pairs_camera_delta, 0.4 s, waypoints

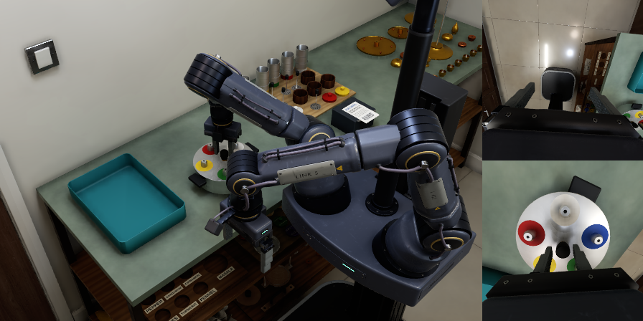R -57 -28 1713, 2 75 66, 93 23 -29, 40. L 11 192 1119, 2 75 66, -66 -48 57, 110. Base. Camera 2011, -2 -75 -66

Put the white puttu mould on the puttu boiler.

R: position x=+5 y=-70 z=+2 rotation rx=+0.1 ry=-0.1 rz=-0.2 grip=+5 | L: position x=+1 y=+0 z=+0 rotation rx=+0.0 ry=-0.1 rz=+0.1 | base forward=+0 left=+0 turn_left=+0.0
